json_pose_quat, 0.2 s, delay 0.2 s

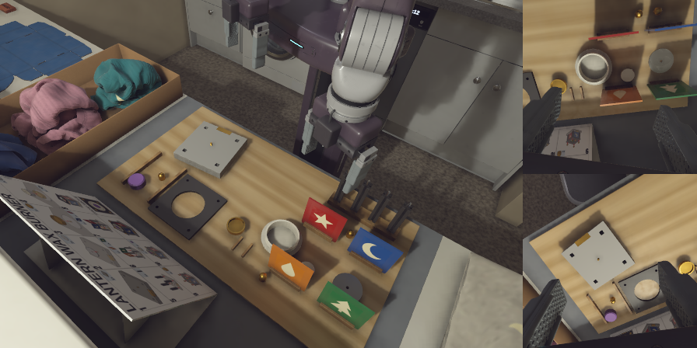R 287 48 336, 0 0 -100, 0 100 0, 94. L 340 385 308, 0 0 -100, 0 100 0, 94. Base. Camera 666 593 720, -41 -48 -78, -81 59 6
{"right": {"position": [0.287, 0.048, 0.336], "rotation": [0.002, 0.000, -1.000, 0.001], "gripper": 0.094}, "left": {"position": [0.340, 0.385, 0.308], "rotation": [0.002, 0.000, -1.000, 0.001], "gripper": 0.094}, "base": [0.000, 0.000, 0.000]}

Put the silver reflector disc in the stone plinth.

{"right": {"position": [0.284, 0.048, 0.337]}, "left": {"position": [0.337, 0.385, 0.309]}, "base": [0.048, 0.001, -0.041]}
